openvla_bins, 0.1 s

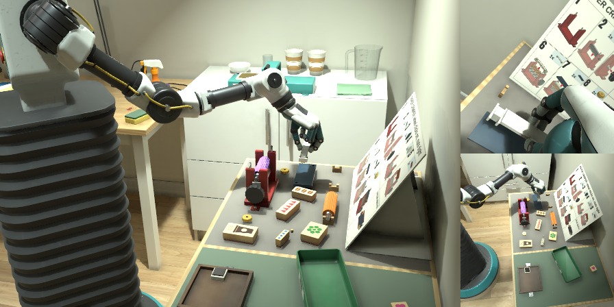R 221 -20 1504, 3 91 42, 97 8 -24, 15, tips 15 32 124, 24 62 125, 6 63 125, -10 42 56, -22 42 51. Base. Camera 728, -4 -91 -42

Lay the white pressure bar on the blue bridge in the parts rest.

129 137 132 128 128 128 2 128 128 128 128 128 128 128 128 128 128 128 128 128 128 128 128 128 128
